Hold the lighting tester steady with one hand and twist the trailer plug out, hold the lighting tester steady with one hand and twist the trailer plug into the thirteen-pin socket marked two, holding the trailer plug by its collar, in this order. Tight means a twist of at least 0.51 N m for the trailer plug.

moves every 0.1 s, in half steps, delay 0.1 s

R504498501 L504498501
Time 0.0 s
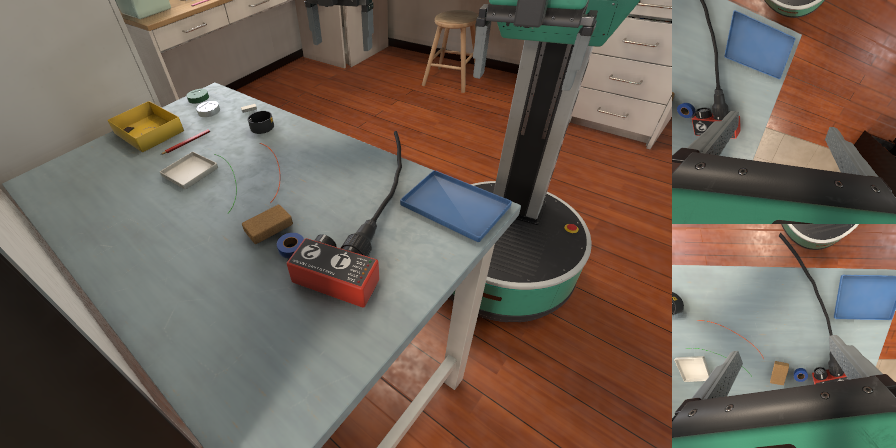C544 R494580469500600500585499448110e474538559 L560572396501600500586500448110e653528398

R504500501 L504502501
R502508501e499512496 L504510501e496514501
R502520501e499524496 L503520499e496526501
R502532501e499536496 L503532499e496538501
R502542501e499540496 L502540501e496544501
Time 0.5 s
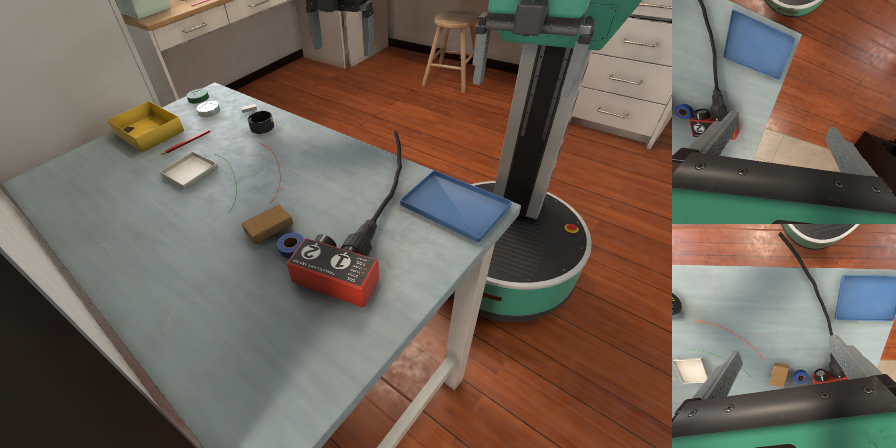C544 R494583469501600500585499448110e474540559 L560576396501600500586500448110e653530398

R504550501e499546496 L504550501e496550499
R504548501e499546496 L504550501e498548499
R504542501e499544496 L504544501e498546499
R504540501e499542496 L504540501e496544501
R504536501e500540494 L504536501e496544501
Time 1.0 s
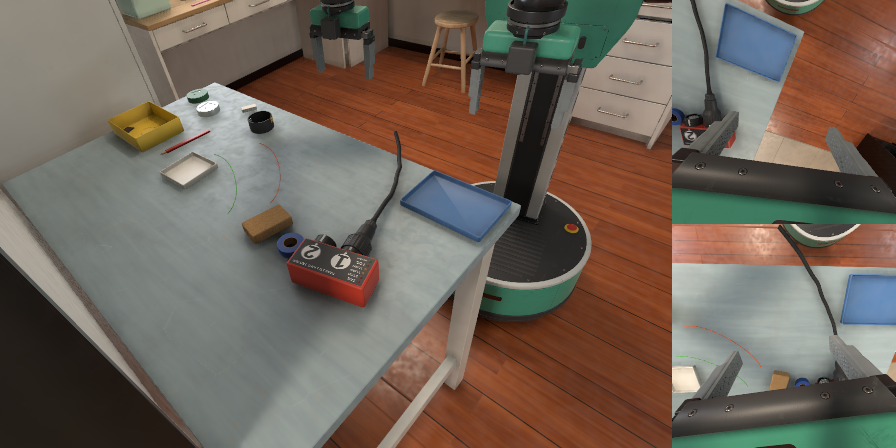C544 R494596469501600500585499448110e474551559 L560588396501600500586500448110e653541398

R502538501e500542494 L504538501e496544501
R502536501e500540494 L502538501e496544501
R504540501e499542496 L502542501e496544501
R504538501e499540496 L504540501e496544501
R502536501e499540496 L504536501e497542501
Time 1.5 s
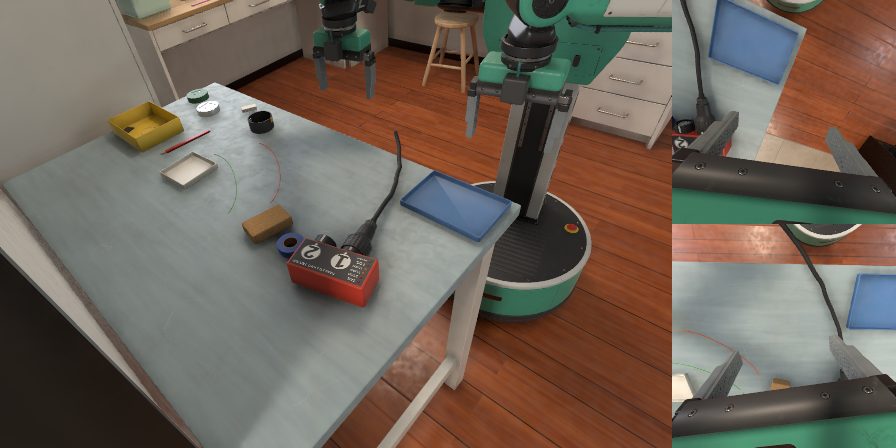C544 R494607469501600500585499448110e474562559 L560599396501600500586500448110e653552398

R502536501e500540494 L504536501e496542501
R504536501e500540494 L504536501e496542501
R504538501e499540496 L502538501e496544501
R503536499e499540496 L502538501e496542501
R502540501e499540496 L504540501e496542501
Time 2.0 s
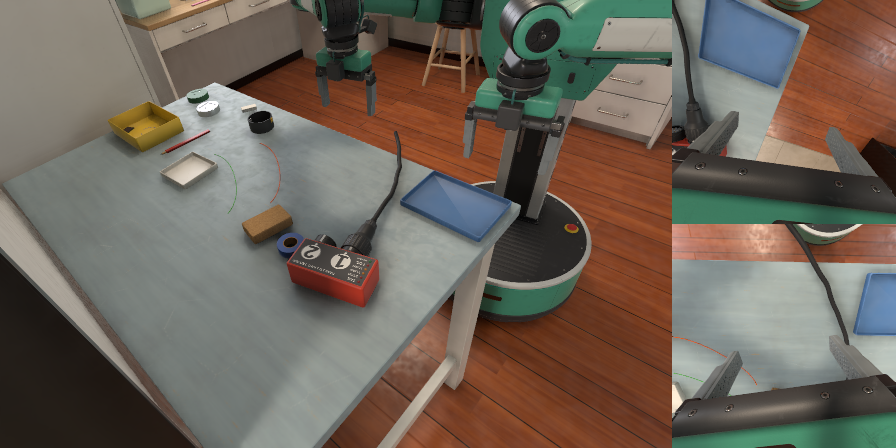C544 R494617469501600500585499448110e474572559 L560609396501600500586500448110e653563398

R502538501e499540496 L504538501e497542501
R504538501e499542496 L502538501e496544501
R504536501e499540496 L502538501e496544501
R502534501e499538496 L504534501e497540501
R502524501e502534494 L504524501e497534503
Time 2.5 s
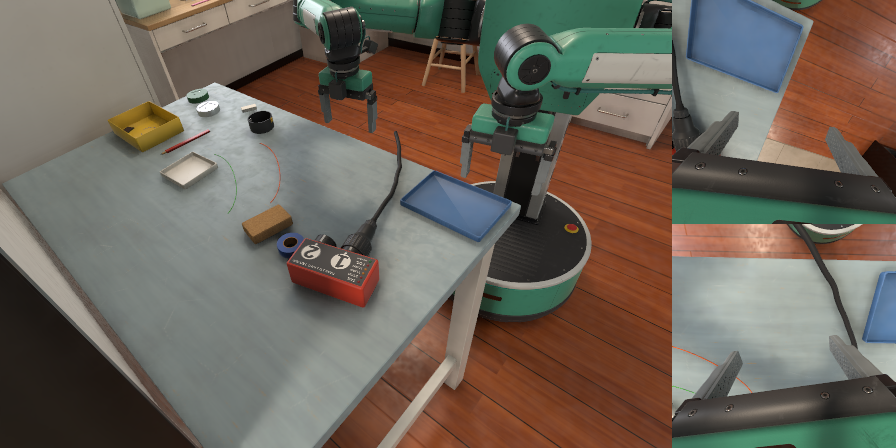C544 R494628469501600500585499448110e474583559 L560620396501600500586500448110e652573398

R504512501e500522494 L504512501e495522502
L502502501
hold
hold
hold
hold
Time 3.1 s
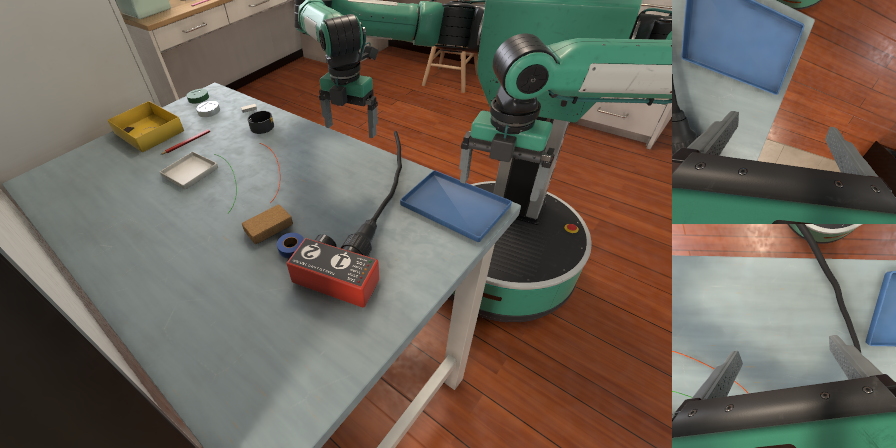C544 R494630469501600500585499448110e474588559 L560622396501600500586500448110e652578399

R502496490501512496460 L498500495504494501486
R501492479503524492460 L489502490509486505500
R500490466502540488466 L479506482516476508500
R499488457504550484500 L474508478522470510500
R498488452505556481500 L470506476522468510500
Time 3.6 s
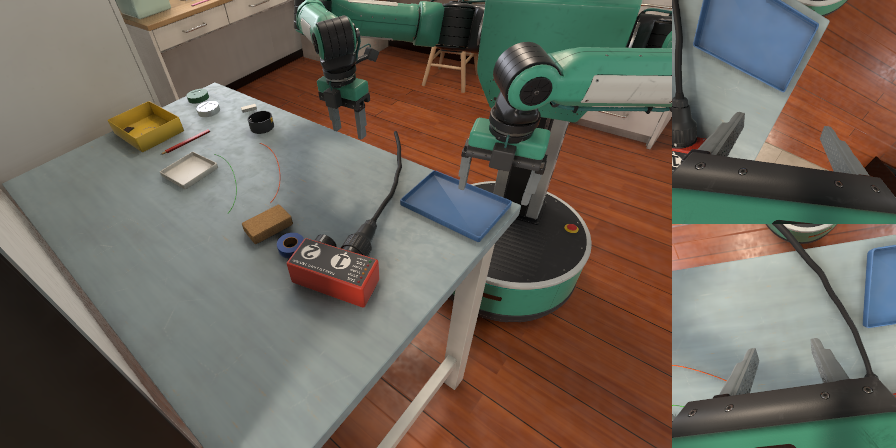C544 R494629464507600501572495431066e474587555 L556623394497600509591507460096e651580398

R498486452505556481500e504492459 L470506476522468510500
R500488453504558482500e505492463 L470506476522468510500
R500488453504558482500e504496465 L470506476522468510500
R501490451502556482500e503498467 L468508478522468510500
R499490451502556482500 L468508478522466510500
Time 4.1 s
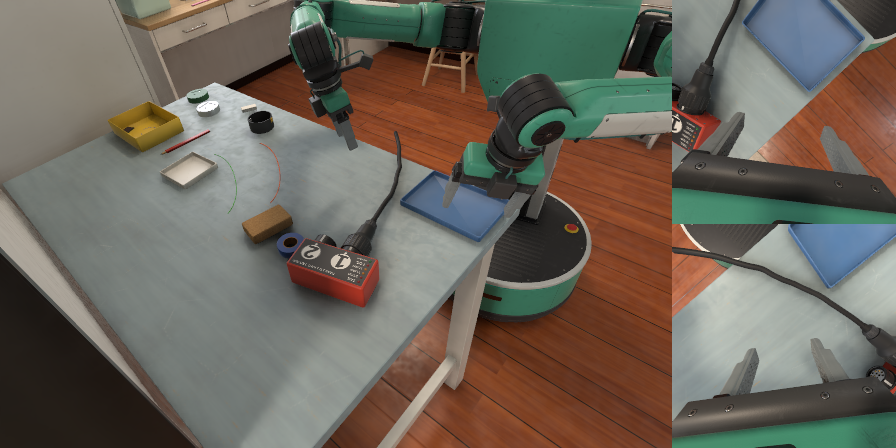C544 R493626451524597497527490404066e475585546 L548625387483595526598520490096e646586398

R499492451504556482500 L468508478524466511500
R499492451505556481500 L468506476522468510500
R499492451505556481500 L470508478522468510500
R498494452504558482500 L468508478522468510500
R498494452504558482500e505498481 L470510478522468510500
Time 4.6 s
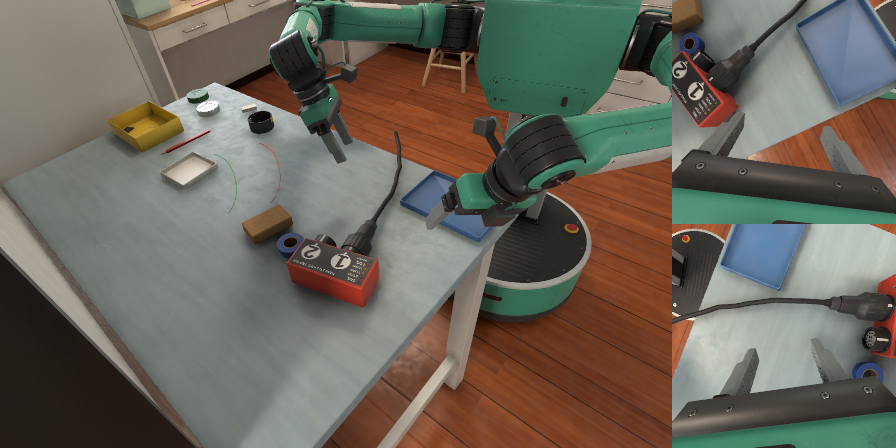C544 R491625438537592486475495403066e476586539 L538627381466586537593526524096e642593399

R499496451502558482500e504498482 L469508480522466510500
R499498451502556482500e504498482 L469508480522466510500
R501500451504556482500e504500482 L467508479522468510500
R498500452504558482500 L467512479522468510500
R498502452504558482500 L468512482522466510500
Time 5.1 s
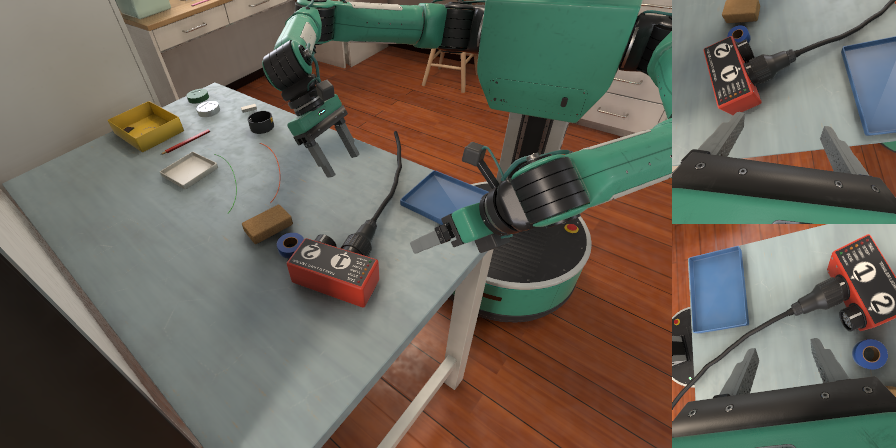C544 R490625425540586469430507429066e477585535 L529630375448575541579525555096e638599400

R498506452504556482500 L470512483522466510500
R500508453504556482500 L469512485522468510500
R501510456503556480500 L468514484521468512500
R501512456502558482500 L469516487522466510500
R501518458504558482500 L471518487522466510500
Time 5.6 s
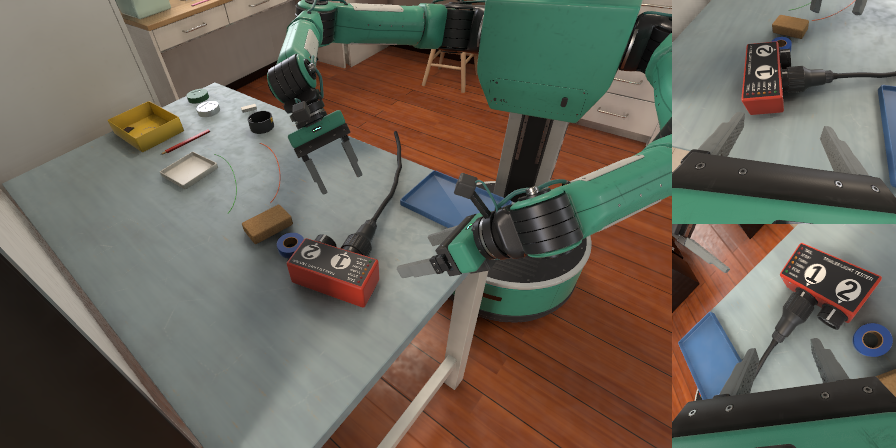C544 R489627413534581453407524473066e478585532 L520634370430562536557517580096e638607400

R503518456504558482500e509488476 L470518489522468510500
R502526458505558481500e511486474 L469520491522468510500
R505528462504554482500 L472522496522468510500
R503526474503542486500 L479518499516474508500
R506516483501528492500 L489510500511484506500
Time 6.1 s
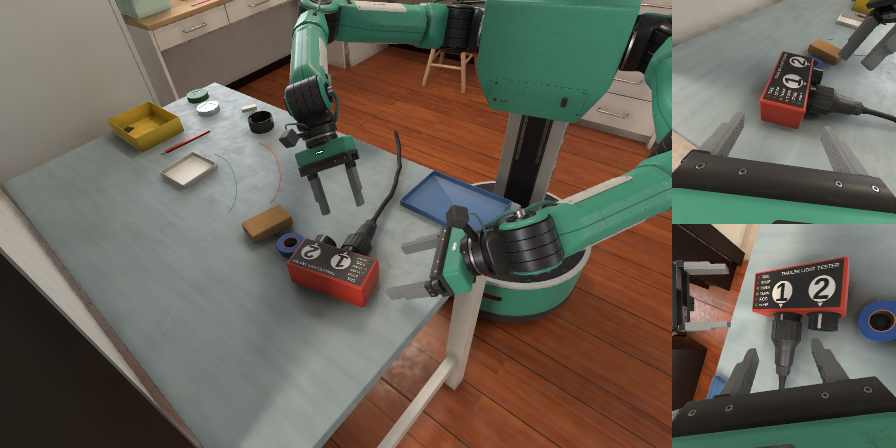C544 R489634402521579443410539521066e480582527 L511640368417550525530502595096e639615399

L495502502505492504500
R503500499500504500500
hold
L504498501
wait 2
R504496501 L506496502
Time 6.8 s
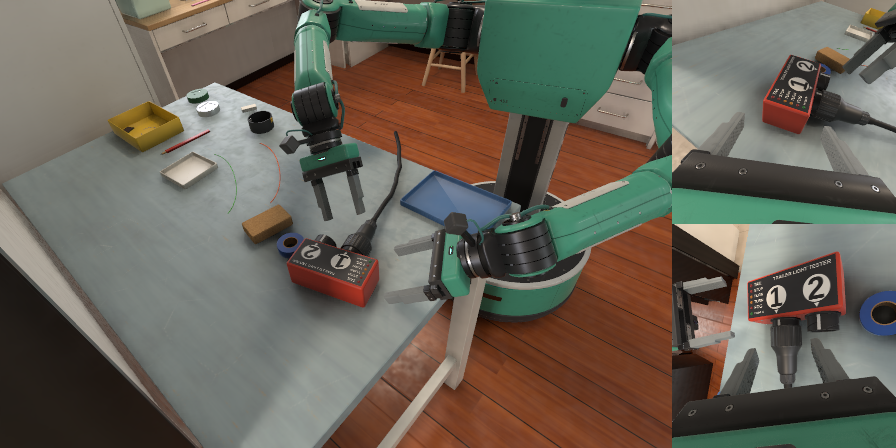C544 R489636400518579441414541529066e481581525 L510641368415547522525500597096e640617399

R506494502
L506496502
hold
hold
hold
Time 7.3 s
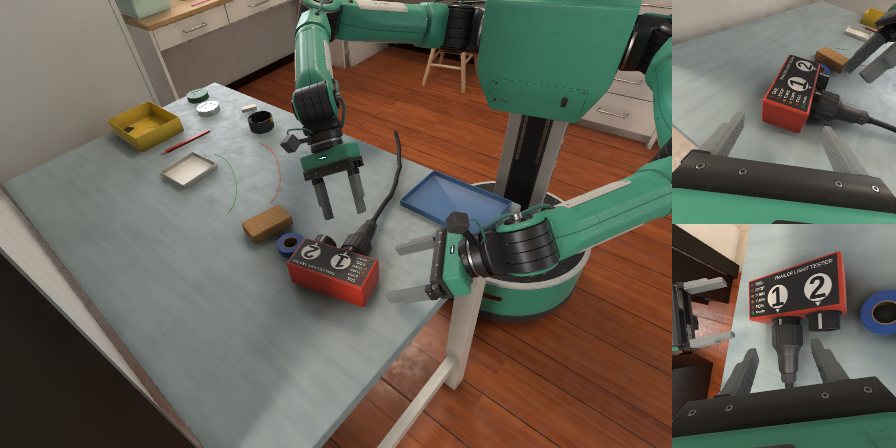C544 R490635400518579441414541529066e481581525 L511641368415547522525500597096e641617399

L490504509
L479510516
L467518520
L464520517
L462522518500502500500
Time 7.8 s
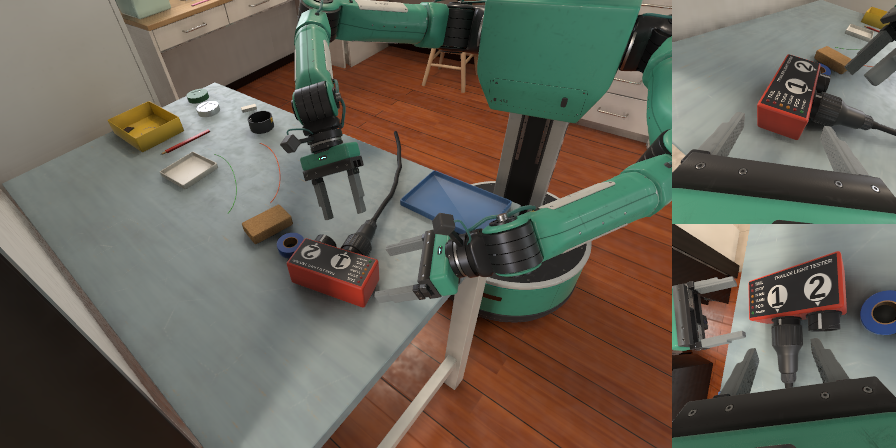C544 R490635400518579441414541529066e481581525 L505644371415547523526500597096e637618401

L464520517
L471516515
L481510510
L495504507
L507500509500502500493
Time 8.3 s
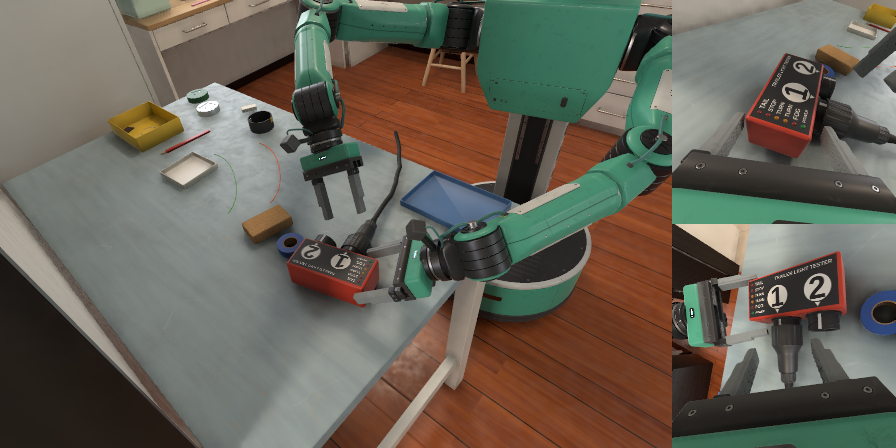C544 R490635400518579441414541529066e481581525 L497649374415547524527500596096e626620407

L516498510500504500500
L520496516500506500489
L519496518500506500500
L517496517
L511498510499502502500
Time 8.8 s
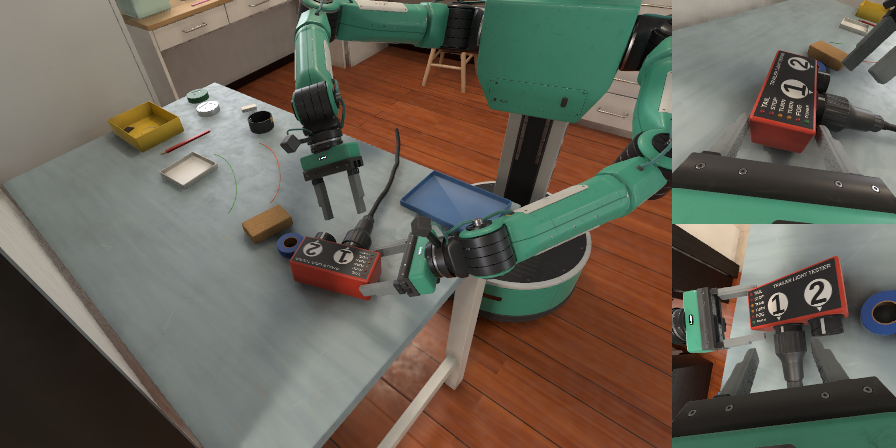C544 R490635400518579441414541529066e481581525 L500649377416547527530500595082e629621405

L506498506
L503498503500502500500
hold
L503496503
hold
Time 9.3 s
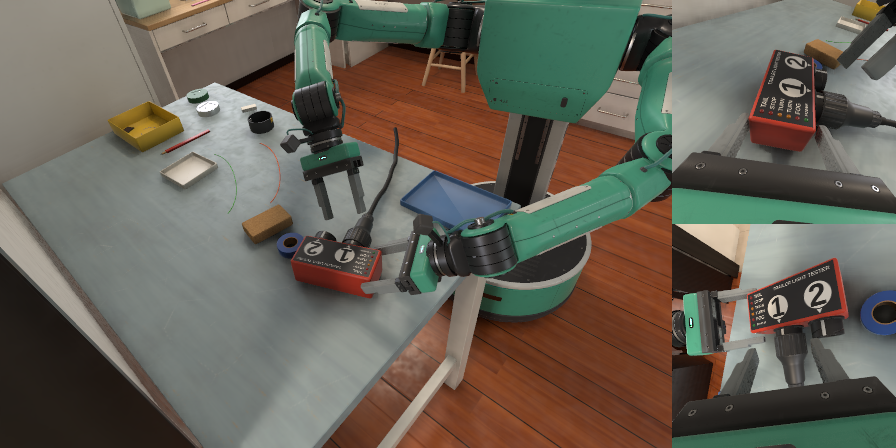C544 R490636400518579441414541529066e481581525 L501649378416547528531500595082e631621404

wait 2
R508512503500502500500
R511530504500504500500 L502496501500502500500
R515544501500504500500 L500498500500504500500
R517548495500504500500 L500498500500504500500
R520550492 L499498502500504500500
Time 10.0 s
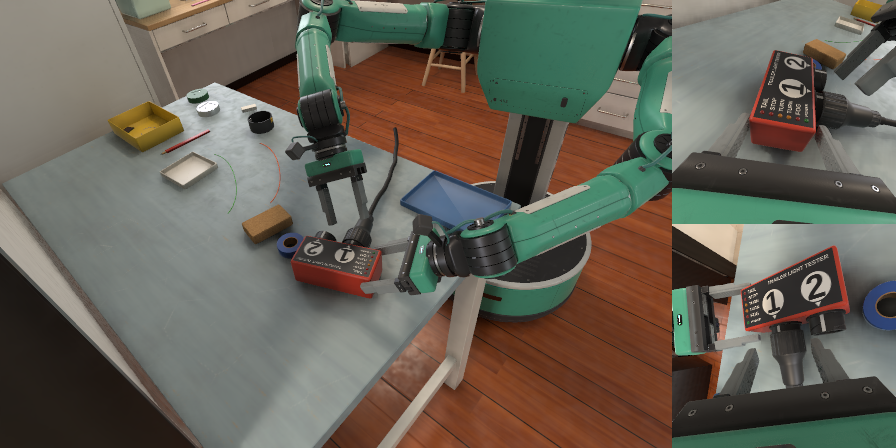C544 R491641401517579441414541531066e480583525 L501649378417547529533500595082e630621405

R522548491 L497496501
R518536492 L497496503500502500500
R511520493 L499498504
R505508498 L501498503
hold
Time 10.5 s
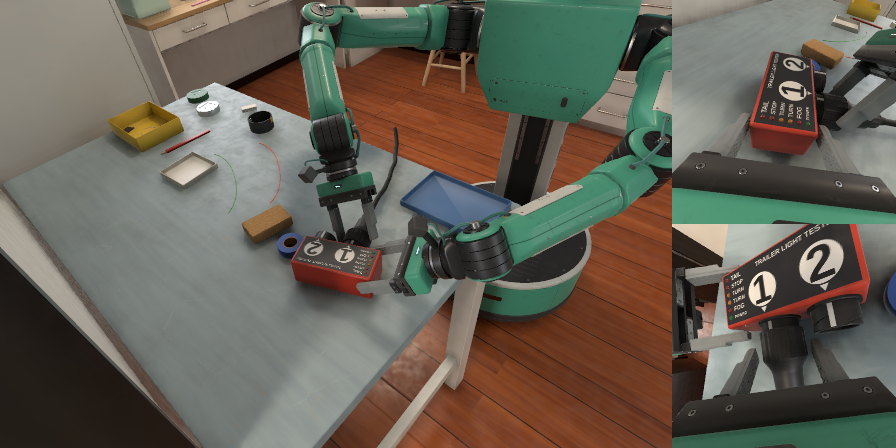C544 R495652398516579441415541532066e481586521 L499649378418547531535499594082e626621407

hold
R502496501500502500460 L504498501499500502460
R502496501500502500460 L504498501499500502460
R504496501500500500460 L503498503500500500460
R504496501500500500490 L503498503500500500490
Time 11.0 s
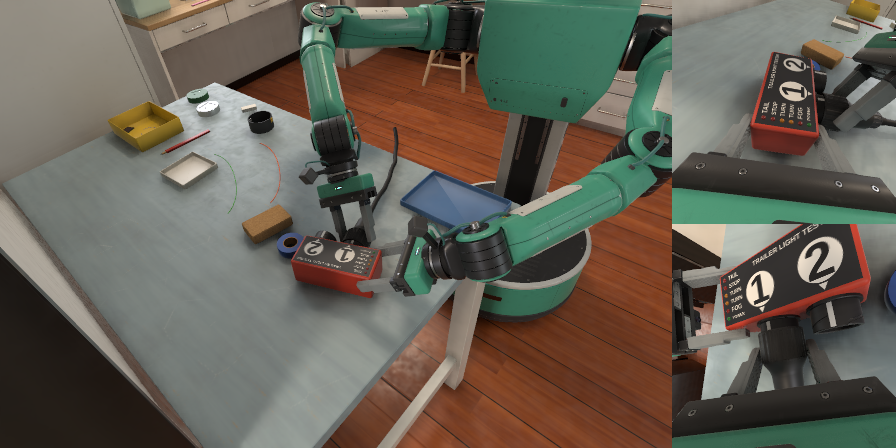C544 R495653398516579441415541533054e481586521 L499649378417547531535500594075e626621407

R504496501499500502490 L503498503500500500490
R504496501499500502490 L504498501500500500490
hold
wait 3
R501496503502498507500
R501496504504498512500
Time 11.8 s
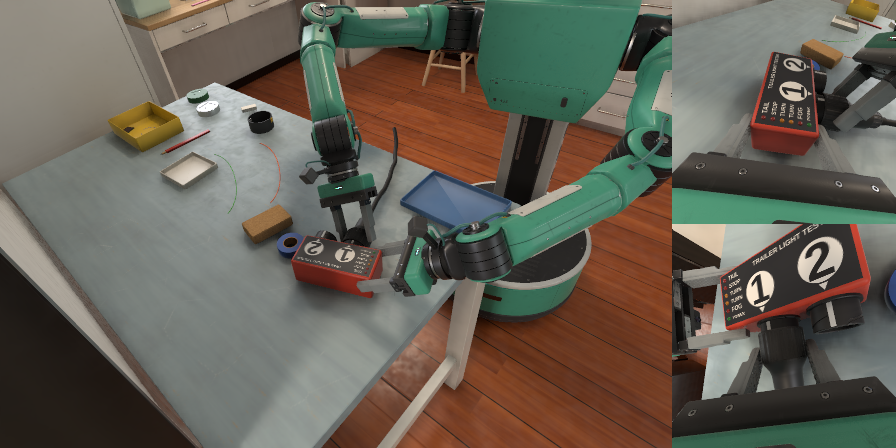C544 R495652398515579441415541533054e481586521 L499649378418547531535500594075e626621407

R501496504506500519500
R501498504508500526500e520462473
R501498504512498532500 L504498501
R500498506514498537500e529460462
R500498506517498540500e529470462
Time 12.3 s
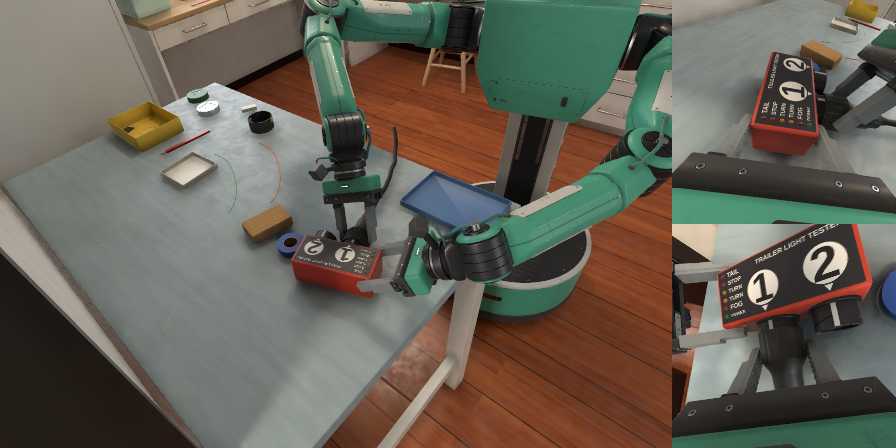C544 R495652398503583445410526535054e484578517 L499649378417546532535500594075e626621407

R501498504517500542500e524486462
R501496504515500540500e523496461
R501496504514500537500
R501496504514498537500e523498460
R502496505514500537500e523502460
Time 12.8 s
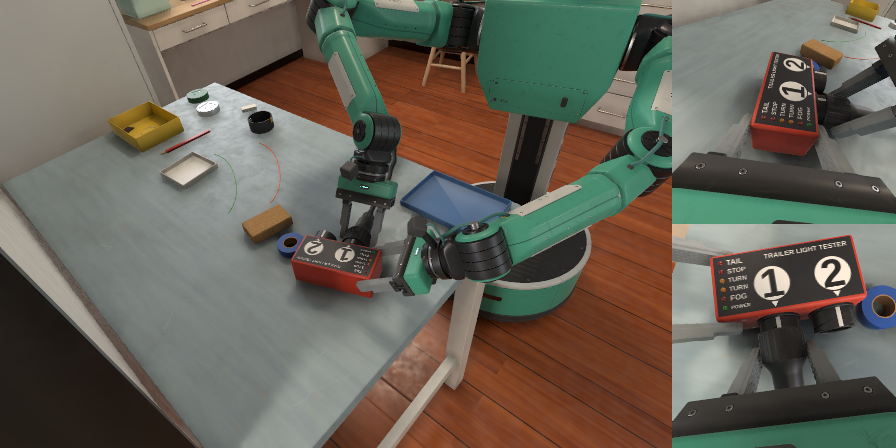C544 R495653399474586456407490536054e491573509 L499649378418547531535500594075e626621407

R502496505514500537500e526504458 L504498501
R502496505513500535500e521514461
R503496503509500522500
hold
hold
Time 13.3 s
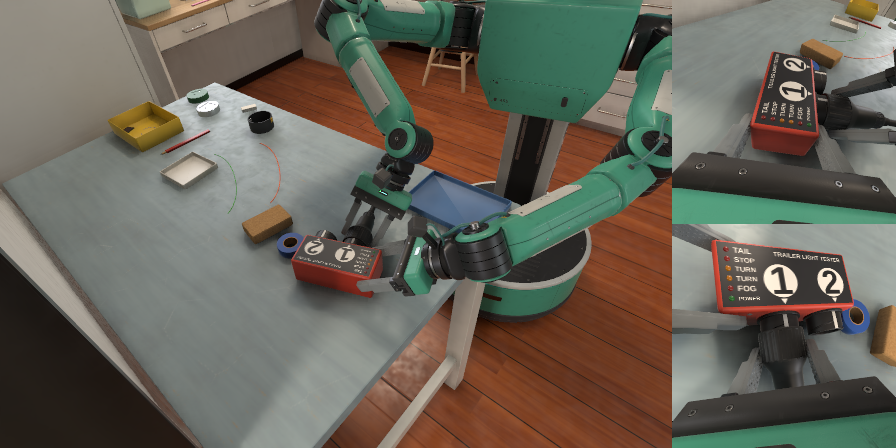C544 R495653400449579466415459533054e496574501 L499649378418547532536499593075e626620407

R501496503502500501510
R502496501502500501509
hold
R504498501
R504498501499500497500
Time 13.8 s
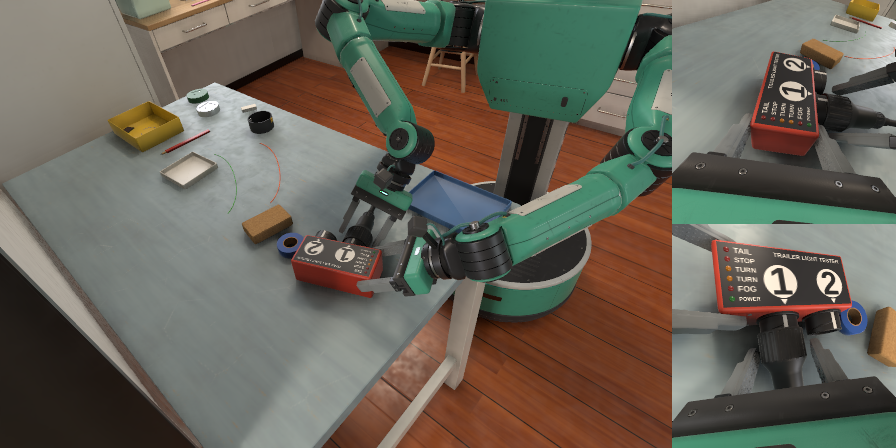C544 R495652400449579466415459533064e496573500 L499649378418547531535500594075e626620407

R504500501495500485500
R502500501491500473500
R502500501487500465500
R502500501485500465500
R504498501485498465500
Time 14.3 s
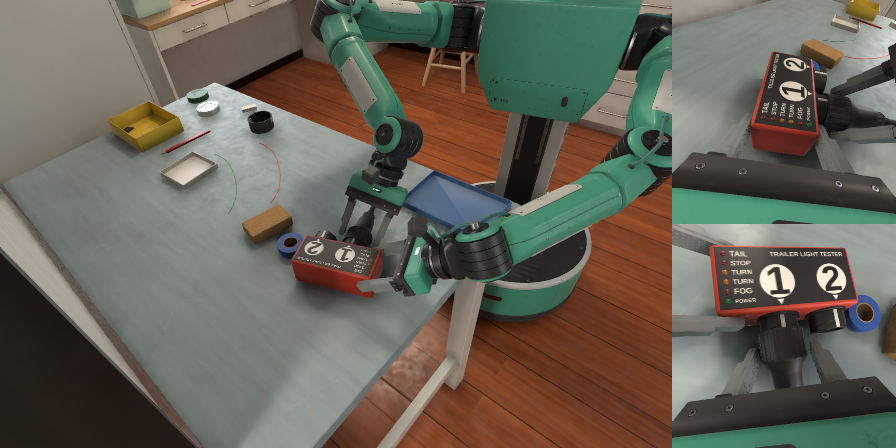C544 R495652400462584462410475535063e491576506 L499649378418547531535500594075e626620407

R504496501487498465500
R504498501488500464500
R503498499488500464500
R503498499487500465500
R504498499487500465500
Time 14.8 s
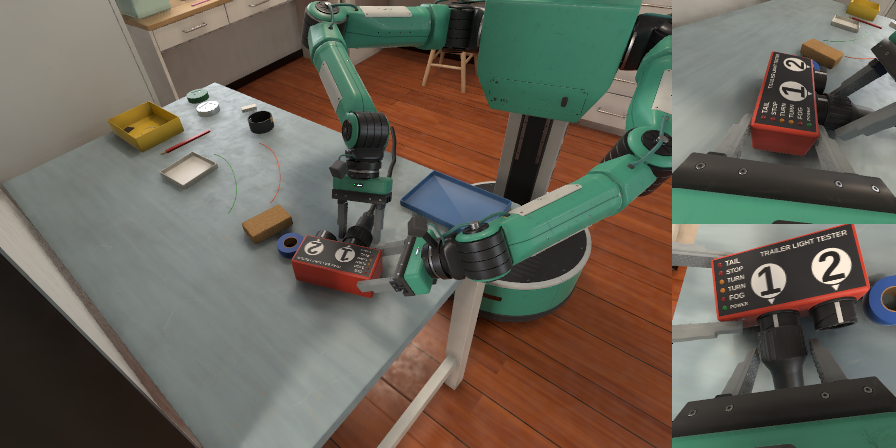C544 R495653400490587451407509536063e483585516 L499649378418547531535500594075e626620407

R504498501487500465500
R504498501486500467500
R502496501490500479500
hold
hold
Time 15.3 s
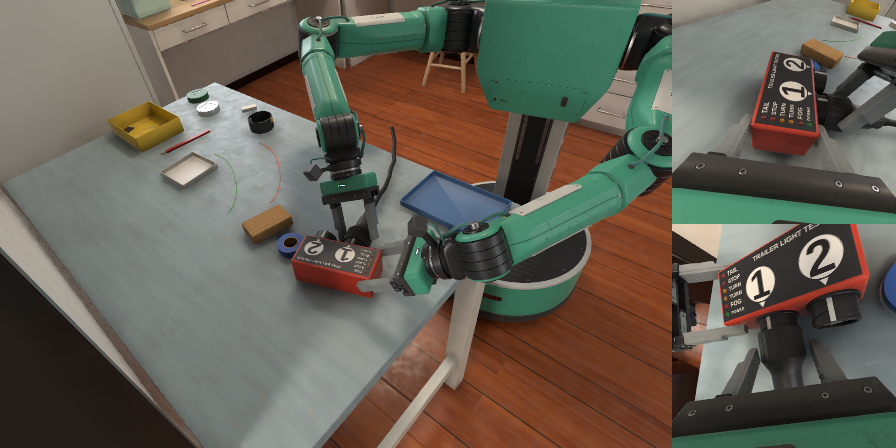C544 R495653400513580442414538533063e479594523 L499649378418547531535500594075e626620407

R504498501500500500460
R504498501500500500460
R502498501500500500460
R502498501500500500490
R502498501501500503490
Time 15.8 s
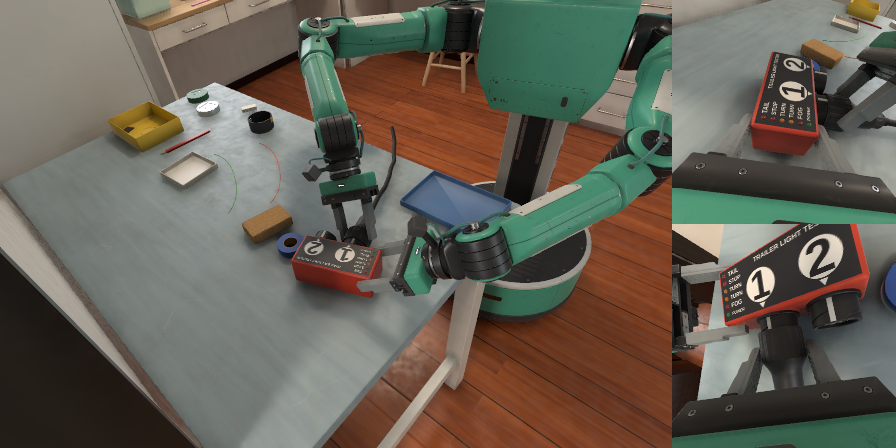C544 R496652400513580442414538533054e479594523 L499649378418547531535500594075e626620407

R502498501505500515490e509480480
R501498503511500529500
R501498503514500537500
R501498503514500537500
R501498503514500537500
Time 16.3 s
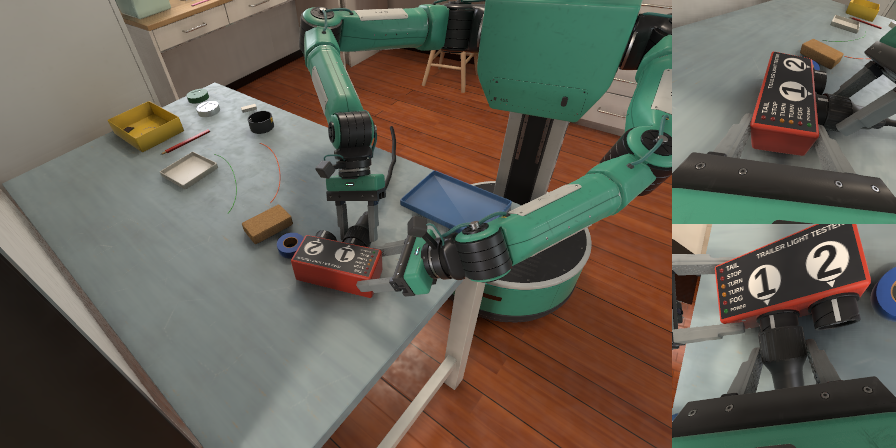C544 R495652400497585448408518535054e481588519 L499649378418547531535500594075e626620408

R501498503514500537500
R501498503513500535500e530466458
R501498503513500535500
R503498503514500537500
R503498503514500537500
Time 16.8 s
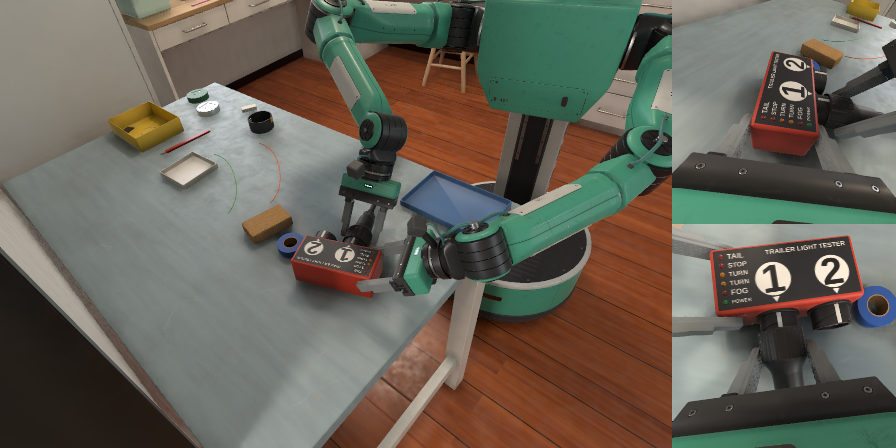C544 R495652400469585458408484535054e488578510 L499649378418547531535500594075e625620407

R501498503514500537500
R501498503514500533500
R504498506508500520500
R505498508504498508500
hold
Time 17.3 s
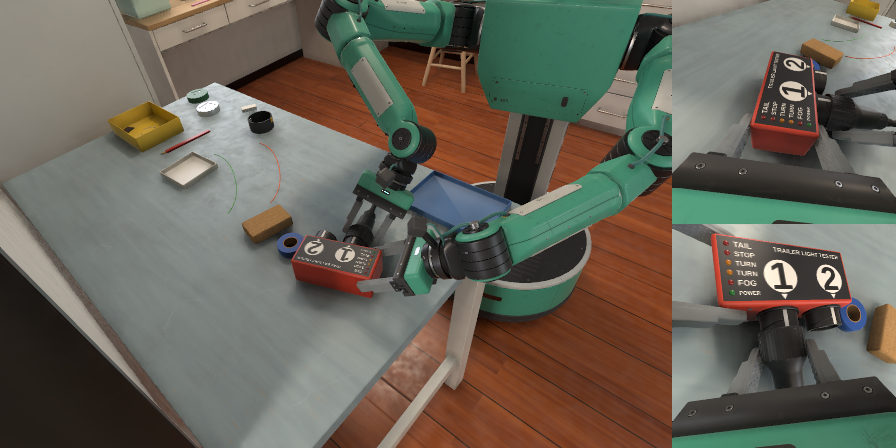C544 R496652401448578467416457533054e495573501 L499649378418548531535500594075e626620407

hold
R502498501500500500500
hold
R503498503
R505498508
R507498515
R509498522
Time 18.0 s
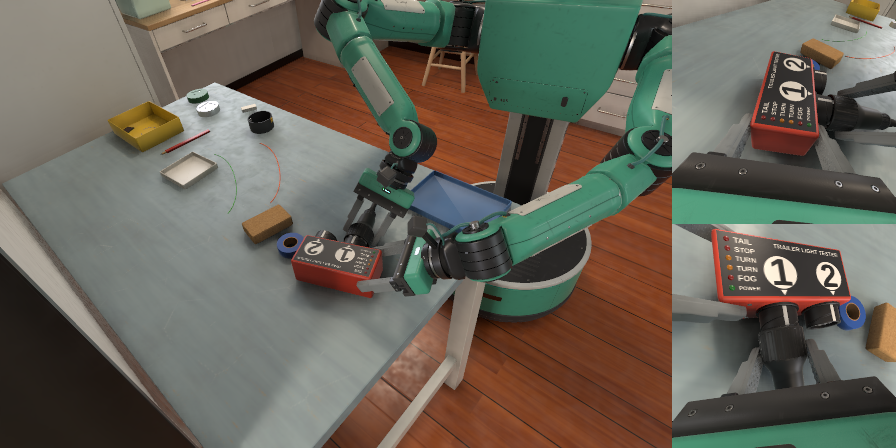C544 R496652402448578467416457532054e495573501 L499649378418547531535500594075e626620407

R506496525
R492494529
R475494529e487496525
R454496528e478508532
R442496524e467530539
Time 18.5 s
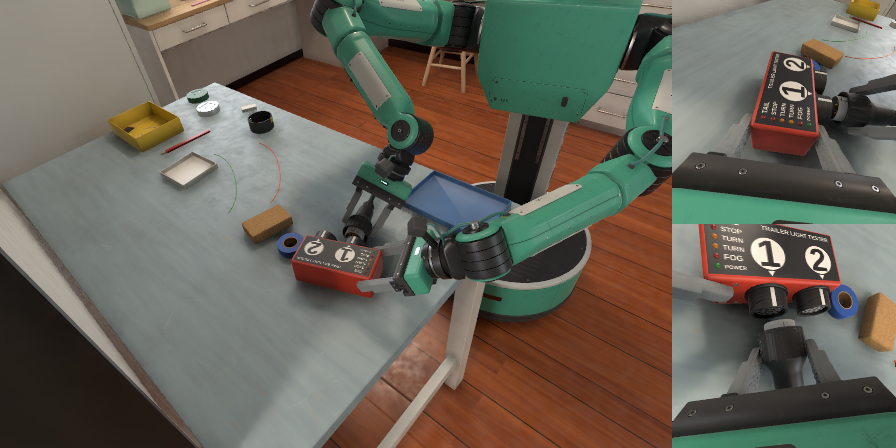C544 R494652408448578467416457532054e492572507 L499649378418547531535500594075e626620407

R446500514e470536530
R458502504e484522514
R480498497
hold
hold
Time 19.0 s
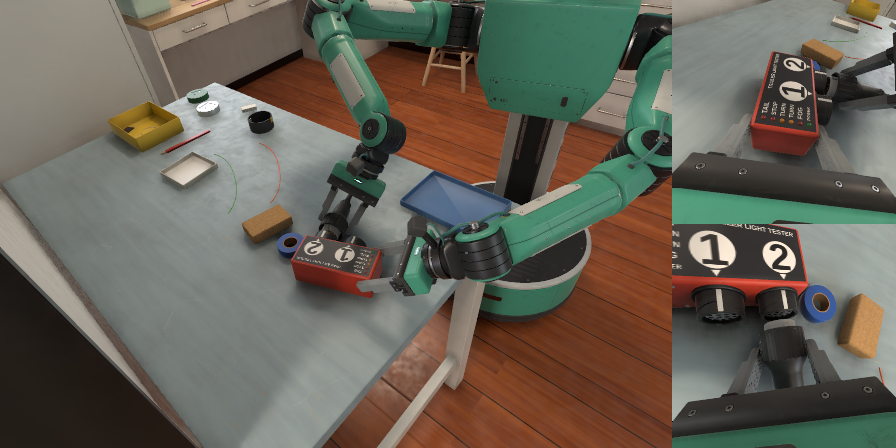C544 R482653411448578467415457532054e487576513 L499649378418547531535500594075e626620407

hold
R501496496
R499496491
R498496489
R497496486
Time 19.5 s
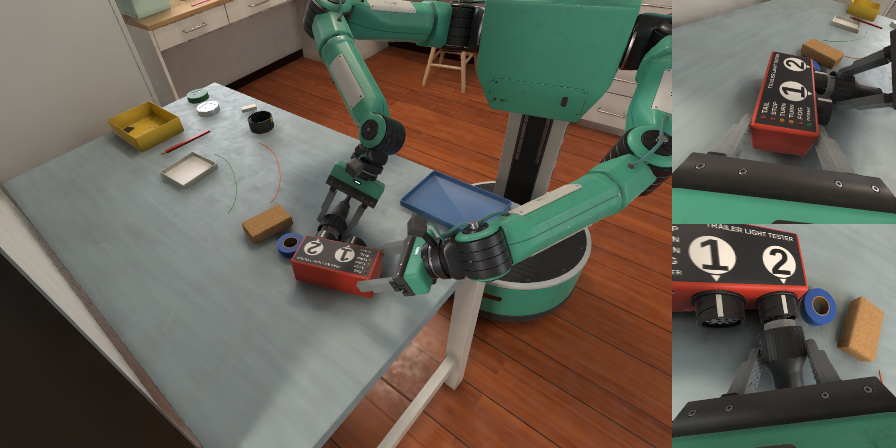C544 R482652410448578467415457532054e487577513 L499649378418547531535500594075e626620407

R495496483
R496496482
R497496486
R499496491498500499500
R501498496496500492500
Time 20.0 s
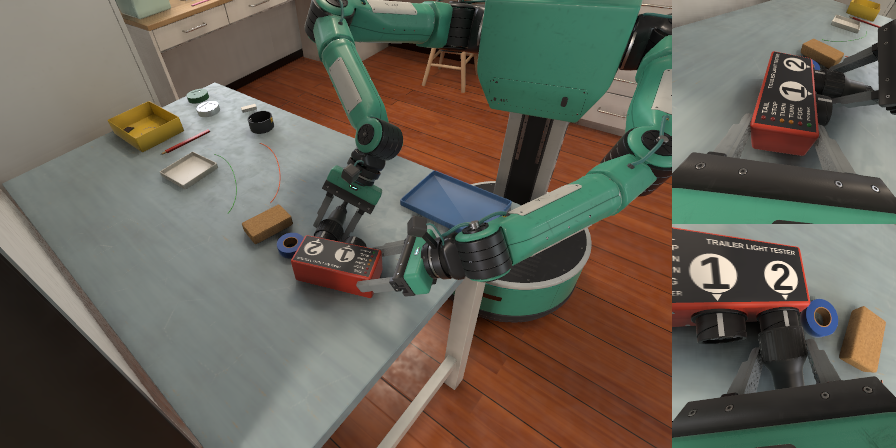C544 R480652406448579467415457532054e488578510 L499649378418547531535500594075e626620407

R503498499495500485500
R503498499492502476500
R503498499488502470500
R503498499487500465500
R503498499487500465500
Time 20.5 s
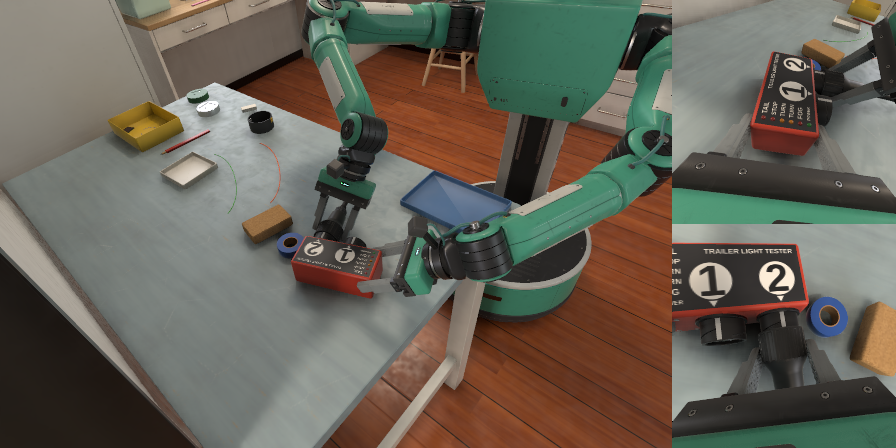C544 R480652406463584461409476534054e485581515 L499649378417547531535500594075e626620407

R504498499487502465500
R504498499487502465500
R504498499487500465500e485530524 L503498503
R504498499487500465500
R504498499486500467500
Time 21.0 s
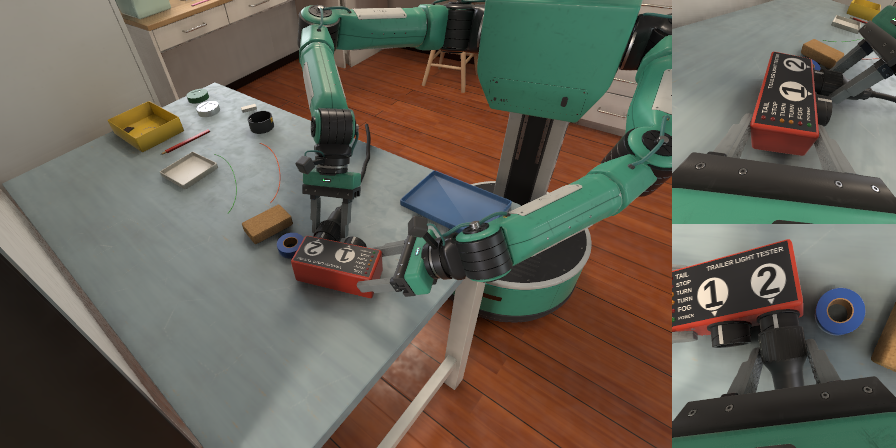C544 R480652405490587451407509535054e480588523 L499649378417547531535500594075e626620407

R504498499486500467500
R504498499487500465500
R503496499486500467500
R503496499490500479500
hold
